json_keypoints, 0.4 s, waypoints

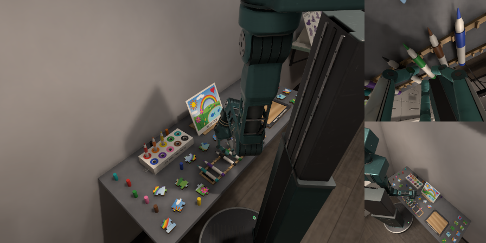R 102 -207 35, -32 28 -90, -92 13 37, 31, tips 0 -24 153, 20 12 152, -21 12 153. Base. Camera 204 564 873, 12 -76 -64, -99 -11 -7
{"arm": {"points": [141.0, -240.3, 143.5, 125.7, -210.1, 25.6, 79.2, -203.3, 44.2], "thumb": [0.0, -23.6, 152.6], "index": [20.3, 11.7, 152.3], "middle": [-20.6, 11.9, 152.6]}, "base": [0.0, 0.0, 0.000]}

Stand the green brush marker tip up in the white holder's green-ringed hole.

{"arm": {"points": [139.7, -240.5, 129.8, 125.9, -210.4, 11.7, 79.0, -203.1, 30.0], "index": [20.5, 12.1, 153.0], "middle": [-20.7, 12.2, 152.7]}, "base": [0.3, 0.0, 0.000]}
